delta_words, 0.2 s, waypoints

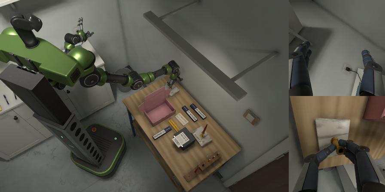R 161 1395 1034, -21 96 -20, -68 -29 -68, 5, tips 0 -11 144, 12 12 147, -12 10 146. L -533 1056 1412, 16 -2 99, 42 90 -5, 126, tips 0 75 145, 12 -74 147, -12 -74 147. Base. Camera 1467, -4 83 55, 100 5 0

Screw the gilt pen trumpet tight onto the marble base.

R up 1 ccw 8 open 1t500499500i500502500m500502500 L right 0 B500500500
